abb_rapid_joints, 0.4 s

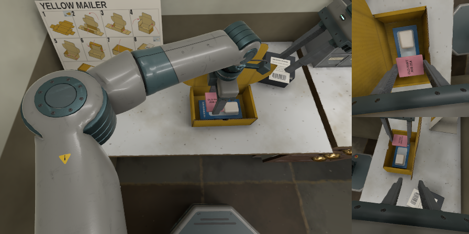R joints 89 29 -82 63 111 -84 -57, 749 -142 197, -6 47 -88, 100 2 -5, 47. L joints 93 21 -100 85 93 -81 -25, 666 78 96, 0 0 -100, -100 -2 0, 74. Torso joints 679. Base. Camera 383 211 636, 38 1 -92, -1 -100 -1
T_ROB_R: MoveAbsJ [89.0,29.2,-81.6,63.0,110.6,-83.6,-57.1], vmax, fine, tool0;
T_ROB_R: g_MoveTo 47.2;
T_ROB_L: MoveAbsJ [92.6,20.8,-99.8,84.7,93.0,-81.3,-25.3], vmax, fine, tool0;
T_ROB_L: g_MoveTo 74.0;
Set_torso [679.2];
Set_base [0.0,0.0,0.0];

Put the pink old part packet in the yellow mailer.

T_ROB_R: MoveAbsJ [89.0,29.1,-81.6,62.9,110.6,-83.6,-57.2], vmax, fine, tool0;
T_ROB_L: MoveAbsJ [89.7,20.3,-100.7,83.3,90.7,-79.2,-25.9], vmax, fine, tool0;
T_ROB_L: g_MoveTo 64.0;
Set_base [0.2,0.0,0.0];
